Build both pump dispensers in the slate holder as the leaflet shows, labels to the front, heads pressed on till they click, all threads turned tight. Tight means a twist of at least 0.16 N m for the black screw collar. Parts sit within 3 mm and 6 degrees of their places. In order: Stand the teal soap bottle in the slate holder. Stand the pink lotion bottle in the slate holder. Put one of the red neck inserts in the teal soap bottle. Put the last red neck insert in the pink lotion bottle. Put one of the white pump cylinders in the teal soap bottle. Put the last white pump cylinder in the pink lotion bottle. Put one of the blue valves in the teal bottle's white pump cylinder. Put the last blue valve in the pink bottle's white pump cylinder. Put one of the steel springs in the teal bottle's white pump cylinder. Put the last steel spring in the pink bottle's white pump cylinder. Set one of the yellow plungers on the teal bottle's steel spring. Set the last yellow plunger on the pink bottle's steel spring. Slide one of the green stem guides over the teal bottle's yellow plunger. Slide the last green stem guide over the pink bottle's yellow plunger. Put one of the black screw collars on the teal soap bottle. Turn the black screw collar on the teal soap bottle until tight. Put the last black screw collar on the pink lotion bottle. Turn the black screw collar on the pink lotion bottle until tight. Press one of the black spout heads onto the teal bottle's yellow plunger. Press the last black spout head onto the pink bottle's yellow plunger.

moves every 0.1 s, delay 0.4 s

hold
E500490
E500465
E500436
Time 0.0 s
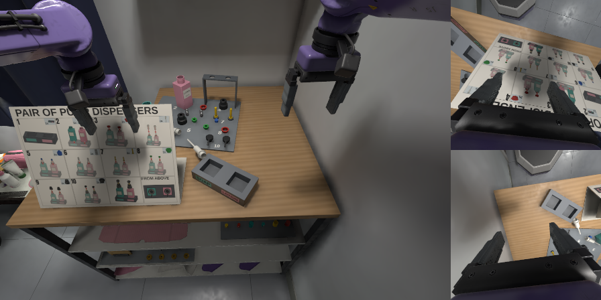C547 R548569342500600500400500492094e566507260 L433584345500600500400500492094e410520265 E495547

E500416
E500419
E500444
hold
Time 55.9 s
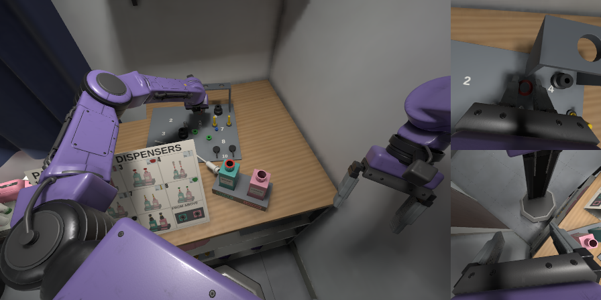C554 R569600281478588458412500547094e566507235 L473661424497586550600499508030e437572335 E528554

L541477432499463501500e545471494
L542477431499463501500e548475492
L543476431499463501500
L543476430499463501500
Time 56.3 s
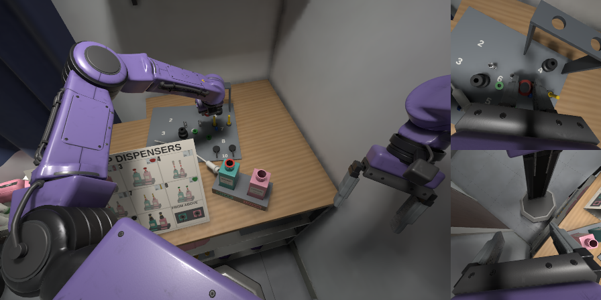C554 R569600281478588458412500547094e566507235 L484649406481587546591498541030e440557334 E528554

L543476430499463501500
L544476429499463501500e549483479
L545475429499463500500e546485477
L545475429499463500500e543488476
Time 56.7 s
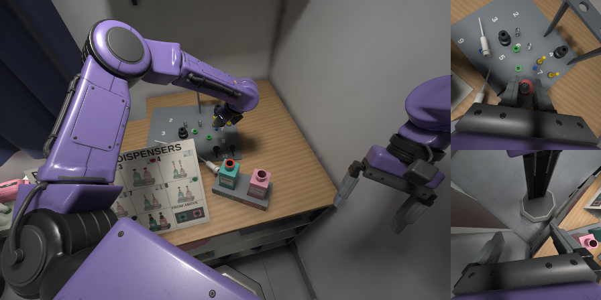C554 R569600281478588458412500547094e566507235 L498641383463587534566499575030e456548331 E528554

L546475429499463500500e541488473
L546476430499463500500e538490472
L544477433499465500500e533492474
L540481439499469500500
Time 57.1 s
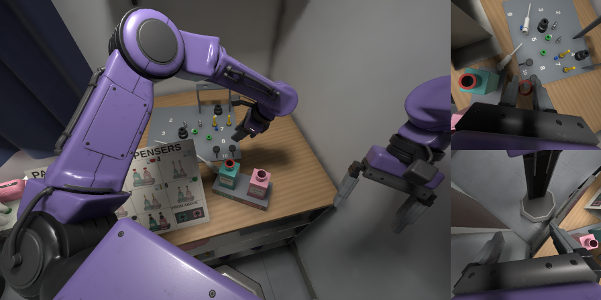C554 R569600281478588458412500547094e566507235 L515632356452587513523499597030e476539322 E528554

L529494455499477500500
L518508473499485500500
L508513487
hold
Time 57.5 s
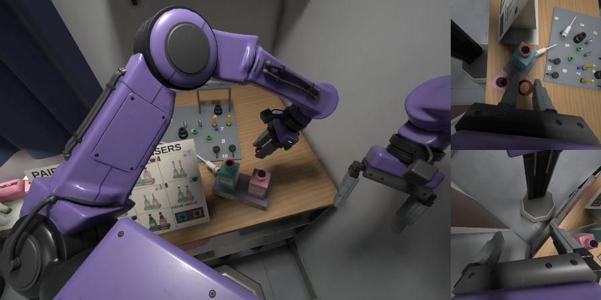C554 R569600281478588458412500547094e566507235 L529624333451587493483498598030e487536313 E528554

hold
hold
hold
L492502497
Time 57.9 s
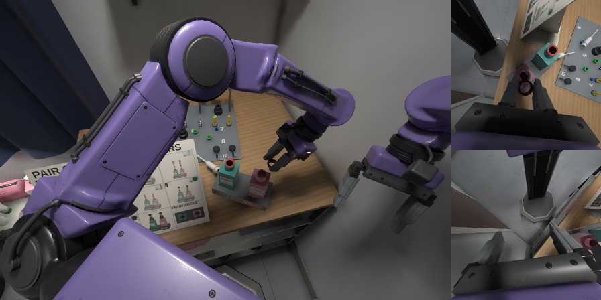C554 R569600281478588458412500547094e566507235 L534626326452587486470499595030e491538311 E528554

L484506495
L480511494
L482514494
L488516495499500500500
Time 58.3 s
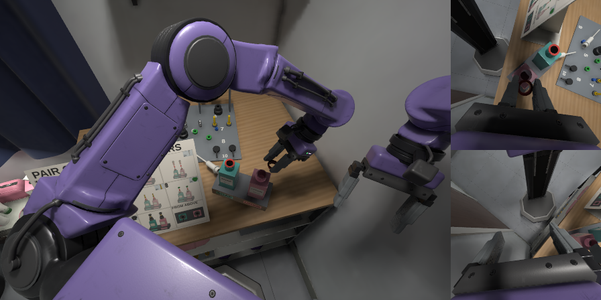C554 R569600281478588458412500547094e566507235 L534627326452587486470499595030e491538311 E528554

L494516497
L499512499
L500506500
hold
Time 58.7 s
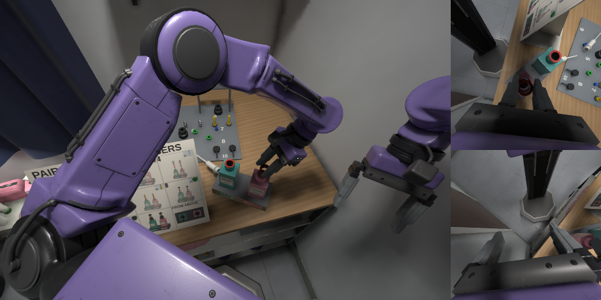C554 R569600281478588458412500547094e566507235 L528630324452587486470499595030e488535312 E528554

hold
hold
L500500500500500500513
hold
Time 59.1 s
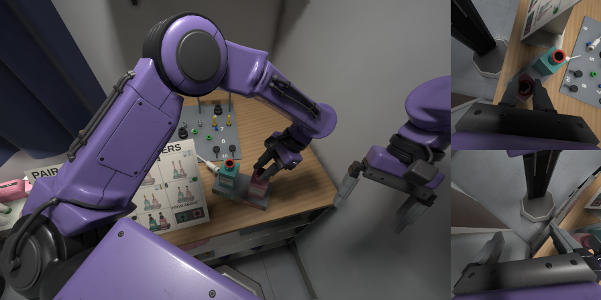C554 R569600281478588458412500547094e566507235 L527634324452587485470500595030e488537313 E528554

hold
L500499500
L500497500
L497488502501497500500
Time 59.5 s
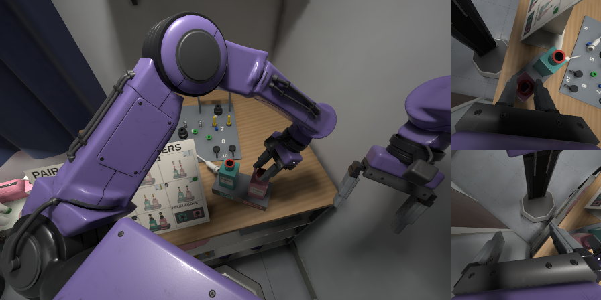C554 R569600281478588458412500547094e566507235 L527634324452587485470500595043e488537313 E528554

L493478505501492499500e484486501
L481478513502478496500e468481507
L469486521504464493500e454480512
L459494528505453492500
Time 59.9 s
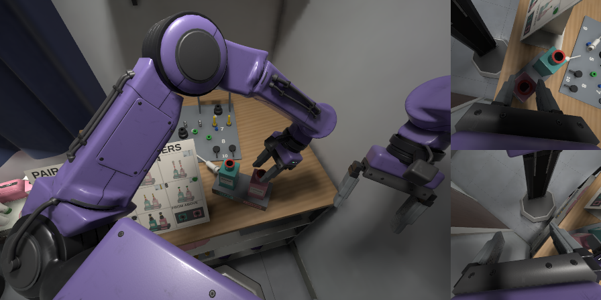C554 R569600281478588458412500547094e566507235 L527633324453587485470500595043e488536313 E528554

L455497532507449492500
L455498534508449493500
L455501534509449494500
L456506534510449496500
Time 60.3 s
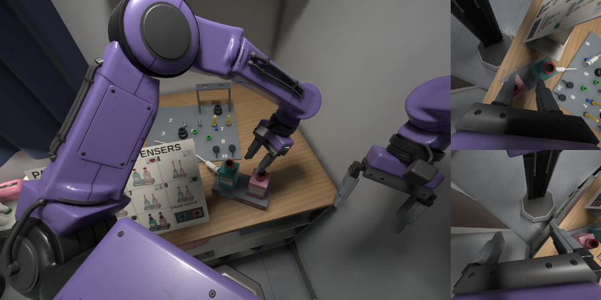C554 R569600281478588458412500547094e565507235 L520627329463590476445499583043e479531315 E528554

L455512535511448498500
L454518537511448500500e473494497
L453524538511448501500e480498499
L452531538511449503500e489503503
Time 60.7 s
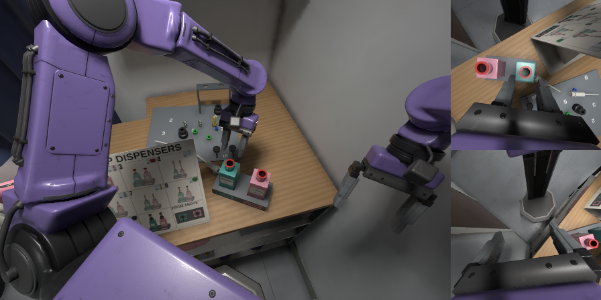C554 R569600281478588458412500547094e566507235 L503627342491595470404500529043e457524316 E528554

L451537538511449505500
L450542538510449507500
L450543538509449508500
L452543535507452508500
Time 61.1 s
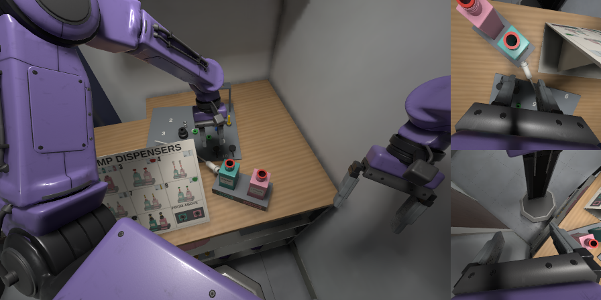C554 R569600281478588458412500547094e566507235 L487635355506598482405500467043e449522315 E528554

L456540531506457508500
L469537522504470506500
L482533513503483504500
L493522505502493502500
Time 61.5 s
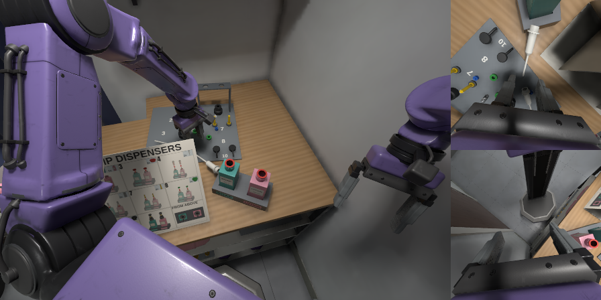C554 R569600281478588458412500547094e566507235 L470649367505600495441499419043e453528321 E528554

hold
hold
L501500499
hold
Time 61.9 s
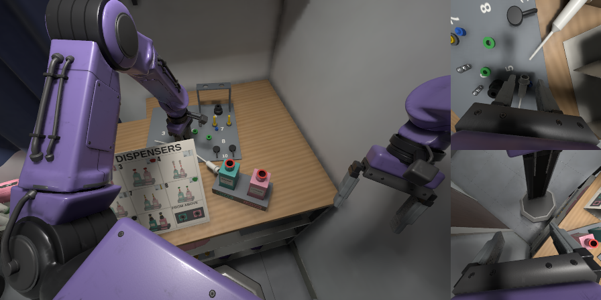C554 R569600281478588458412500547094e566507235 L462660373500600499465500406043e456535325 E528554

hold
hold
L500511500
L500521500
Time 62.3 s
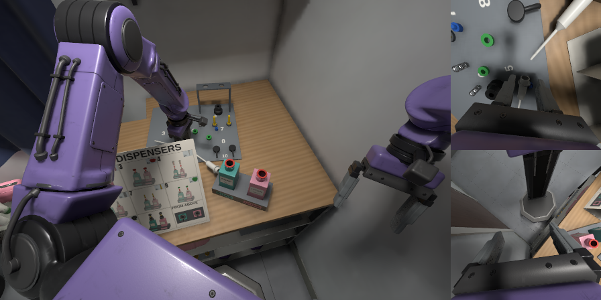C554 R569600281478588458412500547094e566507235 L462662373500600500466500406043e457537326 E528554

L500528500
L500527501
L501518501
hold
hold
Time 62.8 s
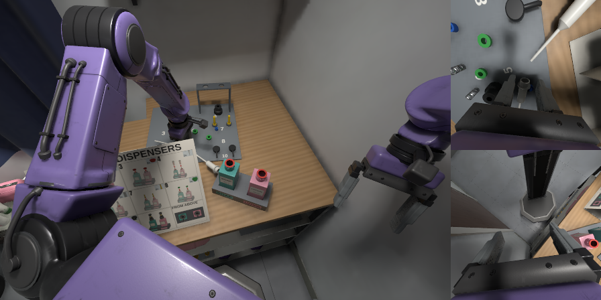C554 R569600281478588458412500547094e566507235 L462666373500600500466500406043e457539328 E528554

L500500499500500501472
hold
hold
hold
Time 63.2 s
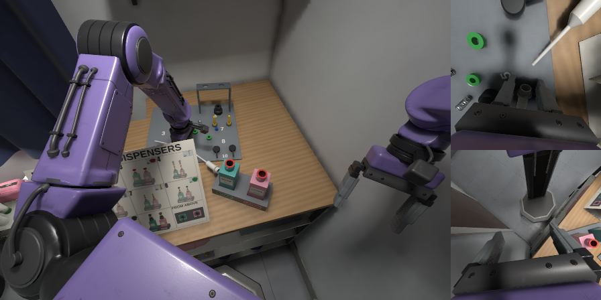C554 R569600281478588458412500547094e566507235 L462672373500600500466500406043e458545330 E528554

hold
L500500500500500499491
hold
hold
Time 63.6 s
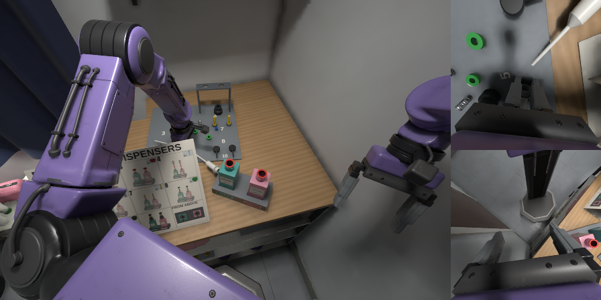C554 R569600281478588458412500547094e566507235 L462672373499600500466500406021e458545330 E528554

hold
L500486500
L501469500
L505447497499502496500
L512434490496504491500
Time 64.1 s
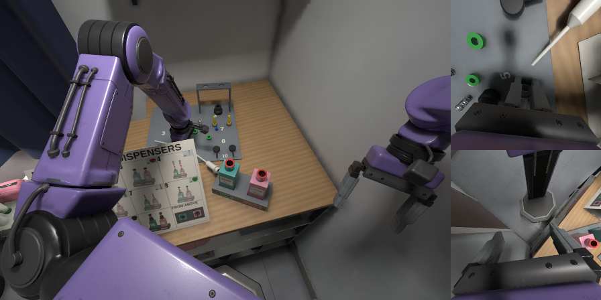C554 R569600281478588458412500547094e566507235 L462672373500600500466500406021e458545330 E528554

L521427482493508484500e454455471
L529425476489511478500
L533424472487513474500
L535423470485514472500
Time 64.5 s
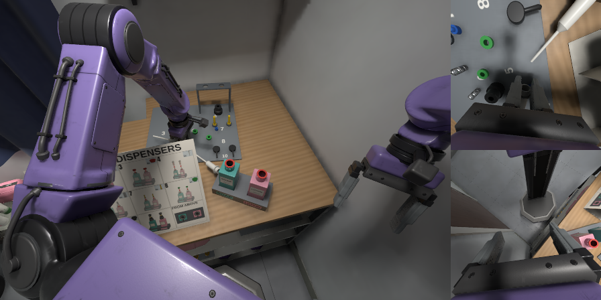C554 R569600281478588458412500547094e566507234 L463660373502600500465501406021e457538326 E528554

L537422469483515472500
L539423466481516471500
L542426462478518469500
L544430459474519466500
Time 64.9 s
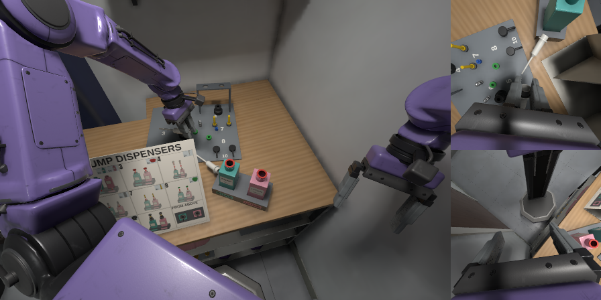C554 R569600281478588458412500547094e566507235 L474632364529594485453501412021e436523314 E528554

L546439455470521465500
L545447455467521466500
L542456457466520469500
L537465462467518473500
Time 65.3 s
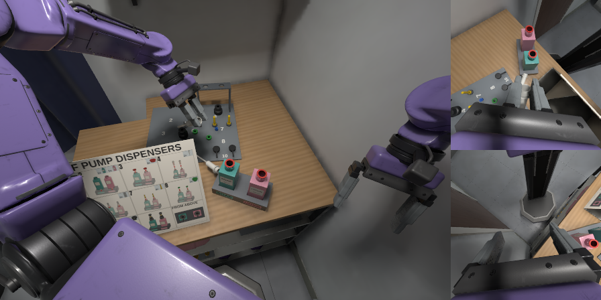C554 R569600281478588458412500547094e566507235 L486609353550577461439500421021e426523311 E528554

L527484472475514480500
L516501483484508487500
L507508492492504494500
L502506497
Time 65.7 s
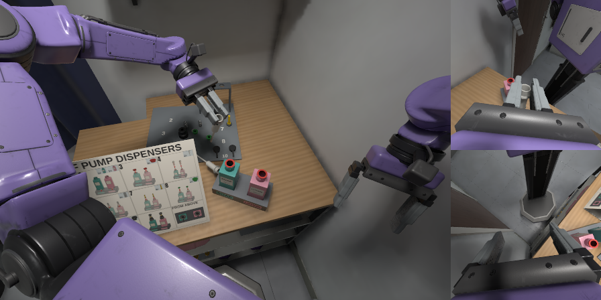C554 R569600281478588458412500547094e566507235 L501592338558535426421500438021e422534318 E528554

hold
hold
hold
L501511500
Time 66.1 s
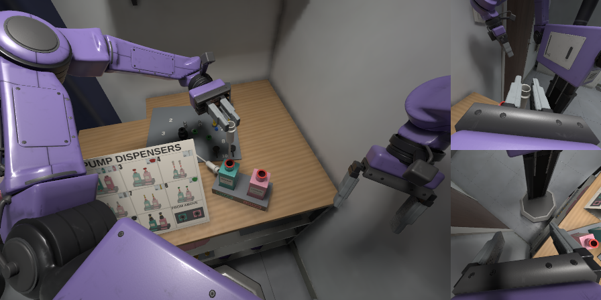C554 R569600281478588458412500547094e566507235 L506591332553511416415501447021e427543325 E528554

L500522500
L500531500
L500534500
L500534500
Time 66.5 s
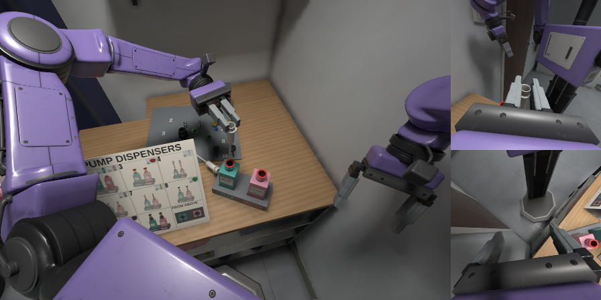C554 R569600281478588458412500547094e566507235 L506591332553511416415501447021e427543326 E528554

L500534500
L500533500
L500534500
L500534500
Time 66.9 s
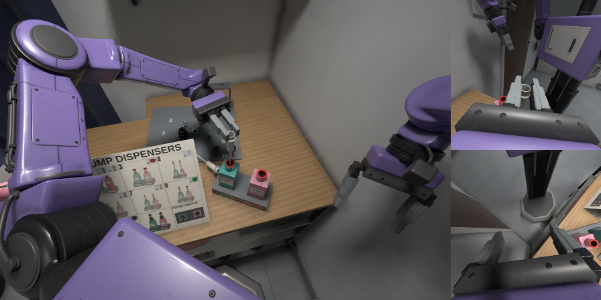C554 R569600281478588458412500547094e566507235 L506602332553511416415501447021e430548329 E528554

L500534499
L500533499
L500533499
L500531500
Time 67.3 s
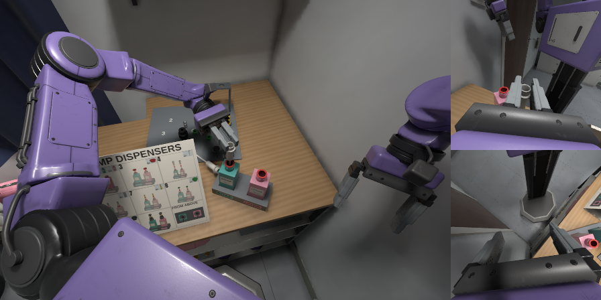C554 R569600281478588458412500547094e566507235 L506614332553511416415501447021e434554332 E528554

L500528500
L500519500
hold
hold
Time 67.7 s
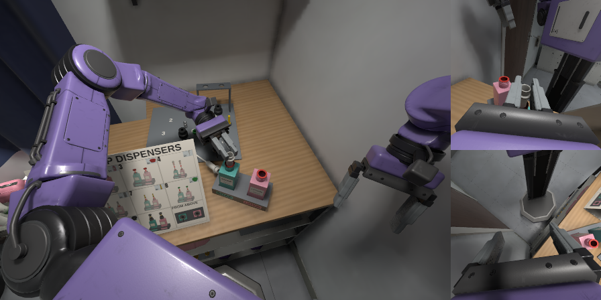C554 R569600281478588458412500547094e566507235 L506624332553511416415501447021e437558334 E528554

hold
hold
L500500500500500500512
hold
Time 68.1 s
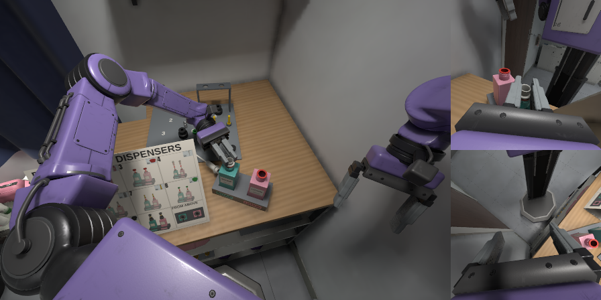C554 R569600281478588458412500547094e566507235 L506630332553511416415501447021e439563335 E528554

hold
hold
L500498500
L500486500
L498474502502499501509
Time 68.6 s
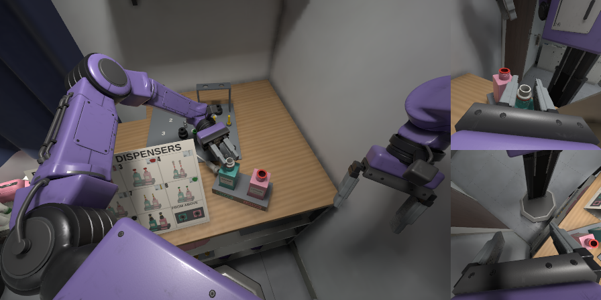C554 R569600281478588458412500547094e566507235 L506630332553511416415501447033e439563335 E528554

L489476512511495508500
L477490523521491516500
L468515532529487522500
L465537535530487524500
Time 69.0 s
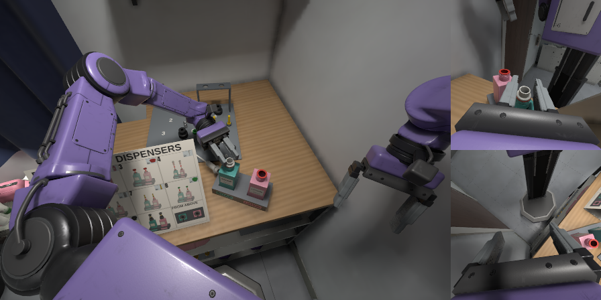C554 R569600281478588458412500547094e566507235 L506628332553511416415501447034e439562335 E528554

L470552531525489521500
L478556523518492516500
L487554513510496510500
L494548506505498505500
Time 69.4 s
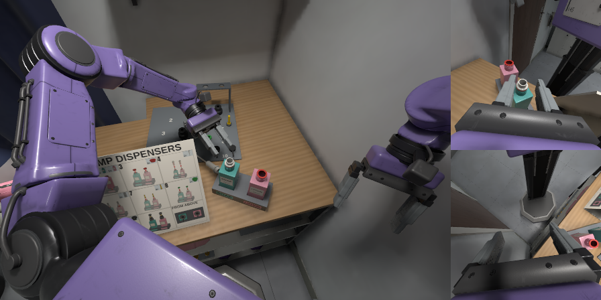C554 R569600281478588458412500547094e566507235 L499627340557540428422500438042e432549330 E528554

L498541502
L500532500
L500520499
hold
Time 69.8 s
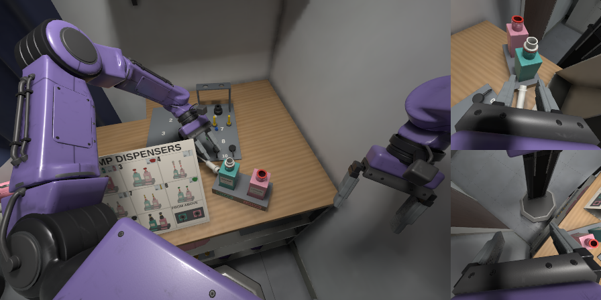C554 R569600281478588458412500547094e566507235 L492645347554563444428500431042e434546329 E528554

hold
L500500500
hold
L500502500
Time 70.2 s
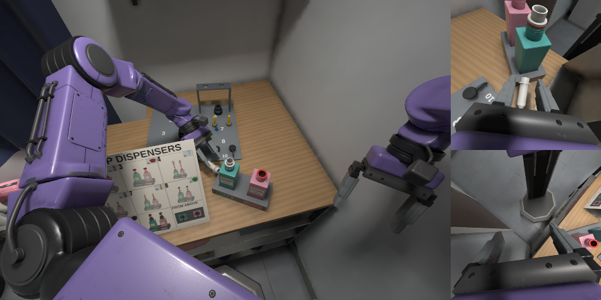C554 R569600281478588458412500547094e566507235 L491655347553563444428500431042e437554332 E528554

L500511500
L500520500
L499527500
L499527501
L499519501
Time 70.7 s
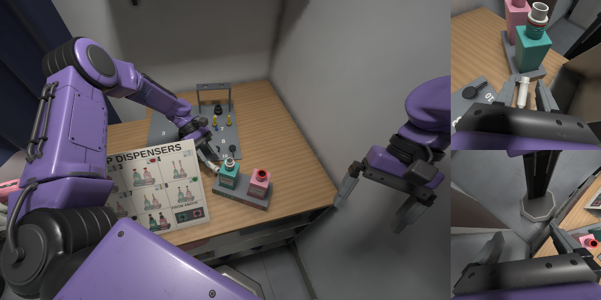C554 R569600281478588458412500547094e566507235 L491656347554564445428500431042e437554333 E528554

hold
hold
L500500500501500500473
hold
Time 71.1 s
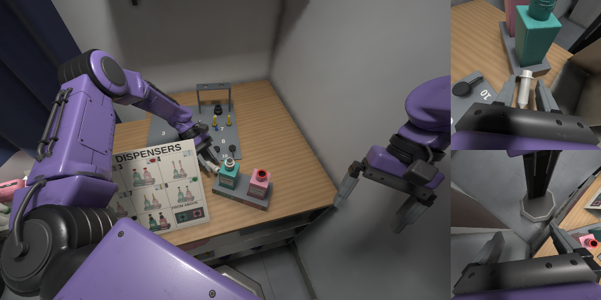C554 R569600281478588458412500547094e566507235 L491664347553564444428500431042e439560334 E528554

L500500500
hold
hold
L500499500500499500493
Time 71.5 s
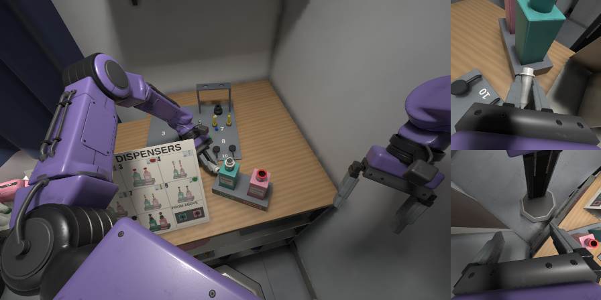C554 R569600281478588458412500547094e566507235 L491666348553564445428500431020e439562335 E528554

L500499500500499500504
hold
L500500499
hold
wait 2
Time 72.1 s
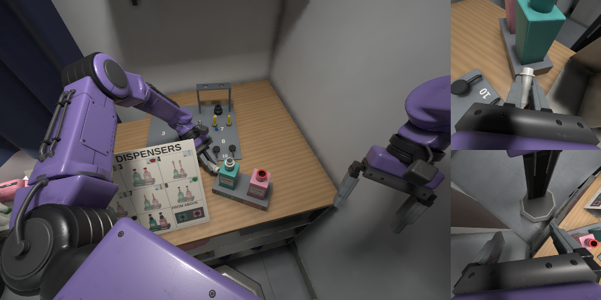C554 R569600281478588458412500547094e566507235 L491665348554564445428500430020e439562335 E528554

L500490500
L499480501500501500500
L493472502500504501500
L483471505501509501500
L462478511502518502500
L442486518503526502500
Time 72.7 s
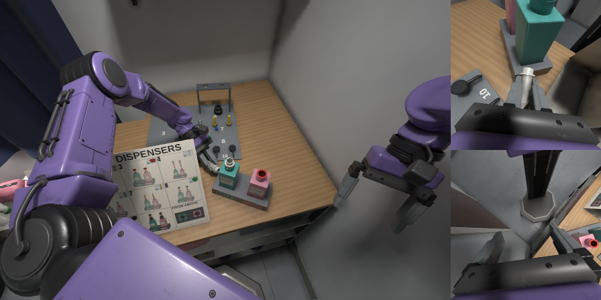C554 R569600281478588458412500547094e566507235 L491664347554564445429500430020e439561334 E528554

L426493522504533503500
L420497525505536503500
L418501526506537503500
L418505527506538502500
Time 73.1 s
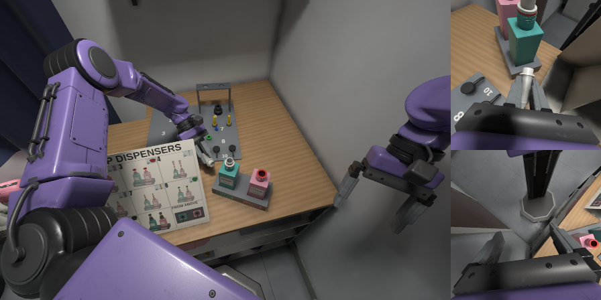C554 R569600281478588458412500547094e566507235 L481655351543566439418501443020e437555333 E528554

L418510527506538502500
L420514528506537501500
L430519525506532501500
L443522520505526500500
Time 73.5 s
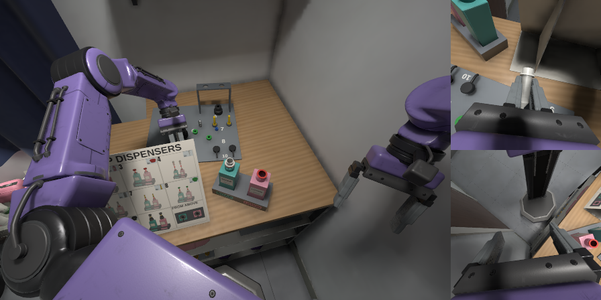C554 R569600281478588458412500547094e566507235 L453654360514571431402501482020e437561334 E528554

L465526513503517500500
L483529506
L495528502
L499523500
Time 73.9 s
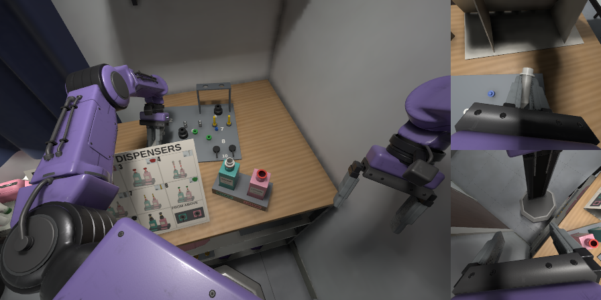C554 R569600281478588458412500547094e566507235 L429660368488576436402501520020e437570335 E528554

L500515500
hold
hold
hold
